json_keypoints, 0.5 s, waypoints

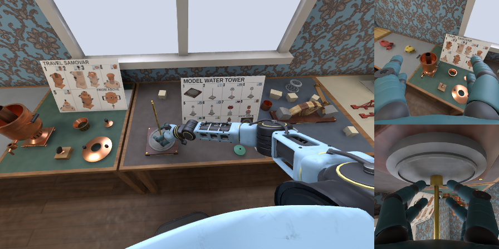R 557 -15 58, 48 60 -64, -78 63 0, 34, tips 18 -26 131, 19 25 131, -19 25 131, -19 -25 131. L 470 501 509, 91 16 -38, 17 -98 0, 112, tips 19 66 131, 19 -66 131, -19 -66 131, -19 66 131. Base. Head -18 54. Camera 123 -21 722, 56 -18 -81, -31 -95 0
{"right": {"points": [498.8, -86.5, 134.3, 578.0, -31.9, 57.6, 535.7, 2.2, 57.5], "thumb": [18.3, -25.6, 130.6], "index": [18.6, 25.0, 130.7], "middle": [-18.6, 25.0, 131.1], "ring": [-18.6, -24.7, 130.7]}, "left": {"points": [360.8, 481.9, 553.7, 481.7, 436.2, 508.7, 458.9, 565.9, 508.4], "thumb": [18.6, 66.1, 131.1], "index": [18.6, -66.0, 131.1], "middle": [-18.6, -66.0, 131.1], "ring": [-18.6, 66.1, 131.0]}, "base": [0.0, 0.0, 0.000], "head": [-0.315, 0.943]}

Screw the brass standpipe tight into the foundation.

{"right": {"points": [499.4, -85.3, 132.1, 578.7, -31.0, 55.2, 536.4, 3.2, 54.9], "thumb": [18.2, -25.6, 130.6], "index": [18.6, 25.6, 130.5], "middle": [-18.6, 25.1, 131.1], "ring": [-18.6, -24.8, 130.7]}, "left": {"points": [360.9, 481.6, 553.7, 481.8, 436.0, 508.7, 459.0, 565.7, 508.5], "index": [18.6, -66.2, 131.0], "middle": [-18.6, -66.2, 131.0], "ring": [-18.6, 66.2, 131.0]}, "base": [0.0, 0.1, 0.000], "head": [-0.315, 0.941]}
